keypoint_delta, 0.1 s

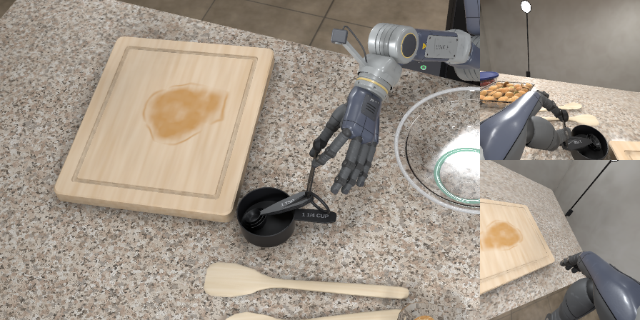R -179 1008 1338, 0 100 0, -93 0 -36, 96, tips 15 -12 123, 21 106 124, 4 106 125, -13 107 122, -28 104 102. L 18 1117 841, -69 67 -27, -10 28 96, 50, tips 20 -38 125, 21 -66 127, 4 -139 114, -15 -134 108, -36 -120 89. Camera 1264, -9 80 60, 99 11 0

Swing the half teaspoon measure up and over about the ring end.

R500500500500500499500500499 L500500500499501504500499495t501505500i500497500m500500500r500500500l500500500
